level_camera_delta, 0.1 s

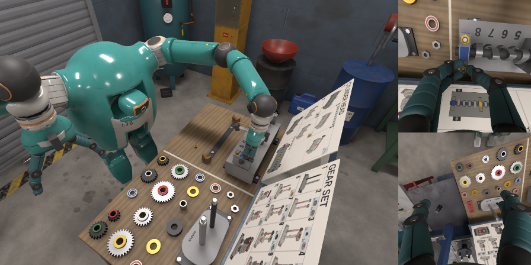R -291 424 314, 0 100 0, 69 0 72, 126, tips 0 -75 146, 12 74 147, -12 74 147. L 200 651 549, -1 100 0, 51 0 86, 3, tips 0 11 146, 12 -9 148, -12 -9 147. Base. Camera 1629, 1 70 72, 100 -1 0

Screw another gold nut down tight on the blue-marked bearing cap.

R500500500 L501500500499559501498t500489495i500506497m500507498 B500500500
